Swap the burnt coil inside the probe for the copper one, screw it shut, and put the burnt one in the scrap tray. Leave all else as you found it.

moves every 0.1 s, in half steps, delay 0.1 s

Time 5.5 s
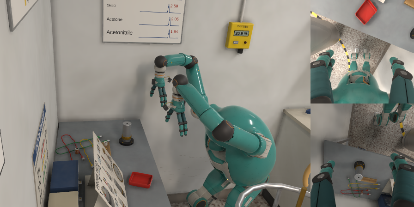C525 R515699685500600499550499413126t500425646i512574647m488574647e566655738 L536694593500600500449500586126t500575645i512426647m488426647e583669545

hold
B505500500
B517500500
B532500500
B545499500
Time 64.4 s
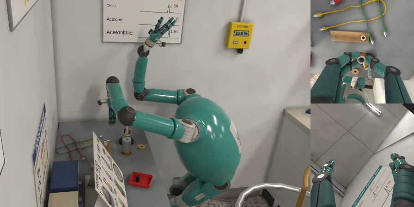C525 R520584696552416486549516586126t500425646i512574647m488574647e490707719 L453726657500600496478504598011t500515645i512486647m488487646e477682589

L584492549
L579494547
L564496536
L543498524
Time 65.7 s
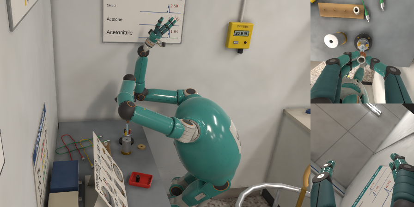C525 R520584696552416486549516586126t500425646i512574647m488574647e490707719 L474726669501600496478504598011t500515645i512486647m488487646e477679598

L498512499
L500510500
L500512500
L500520500
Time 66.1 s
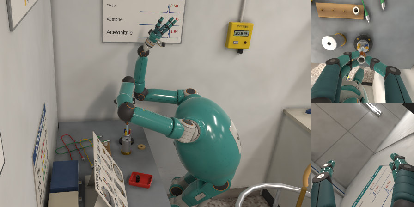C525 R520584696552416486549516586126t500425646i512574647m488574647e490707719 L473730669501600496478504598011t500515645i512486647m488487646e476681597

L500526500
L500530500
L500532500
L500532500e497510497
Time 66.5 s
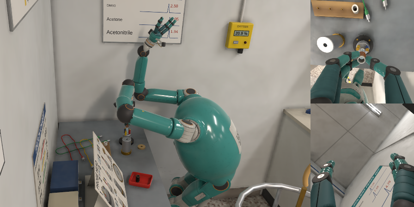C525 R520584696552416486549516586126t500425646i512574647m488574647e490707719 L473735669501600496478504598011t500515645i512486647m488487646e475683597

L500530500e498506496
L500522500
L500512500
L500506500
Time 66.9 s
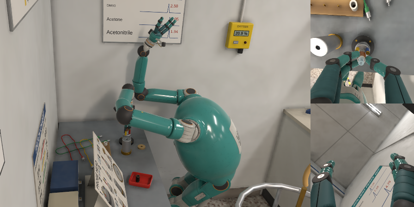C525 R520584696552416486549516586126t500425646i512574647m488574647e490707719 L473741669501600496479504598011t500515645i512486647m488487646e474685596

hold
hold
L500500500500502500500t500492497i500506498m500506498
Lt500497499i500502499m500502499
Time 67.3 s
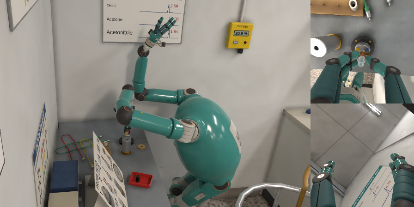C525 R520584696552416486549516586126t500425646i512574647m488574647e490707719 L473741669501600496479504598011t500515645i512486646m488487646e474685596

L500498500t500501500i500499500m500499500
L500492500t500502500i500498500m500498500
L500460500t500503500i500497500m500497500
L505432497t500504500i500496500m500496500
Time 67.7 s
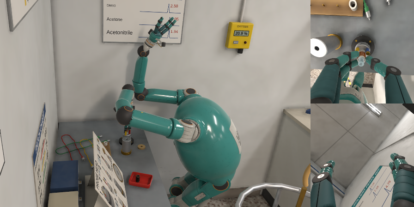C525 R520584696552416486549516586126t500425646i512574647m488574647e490707719 L473741669501600496479504598015t500517645i512485647m488486647e475685596

L533444483t500512500i500488500m500487500
L560476467t500519500i500481500m500480500
L571512458502500501500i500483500m500482500
L572540459t500510500e511502457
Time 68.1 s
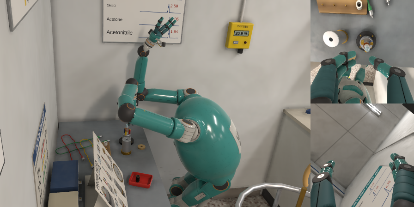C525 R520584697552416486549516586126t500425646i512574647m488574647e490707719 L480730665501600496479504598036t500528646i512474647m488475647e477680593

L564562465
L552574471i500498500
L537582479501498498500
L523578486
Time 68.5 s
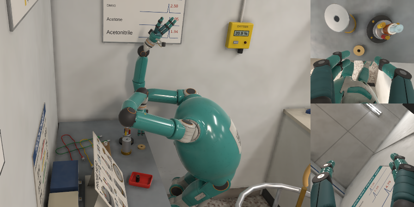C525 R520584696552416486549516586126t500425646i512574647m488574647e490707719 L494743657500600497480503598057t500538646i512464647m488464647e478683586

L512562492
L505542497
L503520500
L500506500502500501500
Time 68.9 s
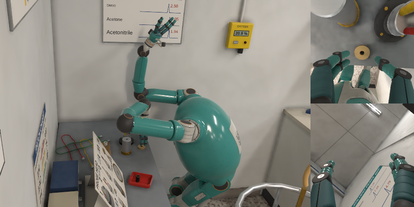C525 R520584696552416486549516586126t500425646i512574647m488574647e490707719 L497756655500600498479503598057t500538646i512464647m488463647e476690585

hold
hold
L498514499i500501500
L498528499t500496499i500503499m500503499e497510503
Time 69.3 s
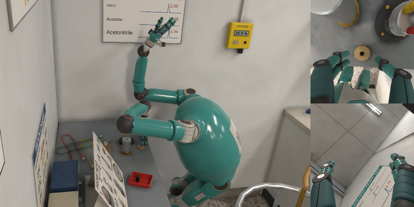C525 R520584696552416486549516586126t500425646i512574647m488574647e490707719 L497757655500600498479502598057t500538646i512464647m488463647e476691585

L498534499t500498500i500502500m500502500
L498530499t500496500i500503500m500503500
L500520500t500500501i500500501m500501500
hold
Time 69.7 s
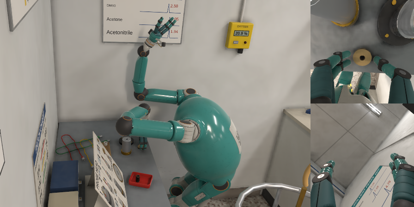C525 R520584696552416486549516586126t500425646i512574647m488574647e490707719 L497764655500600498479502598053t500535645i512466647m488465646e475694585

Lt500502500i500499500
hold
Lt500496500i500505499m500504500
Lm500505500
Li500505500
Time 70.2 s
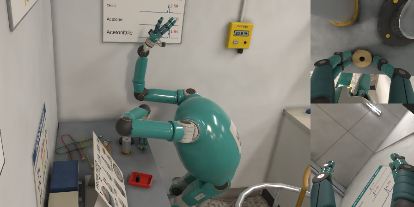C525 R520584696552416486549516586126t500425646i512574647m488574647e490707719 L497764655500600499479501598049t500534645i512468647m488467646e475694585

Lt500495500i500505500m500505500
Lt500495500i500504500m500505500
Lt500495500i500505500m500505500
Lt500499500i500501500m500501500
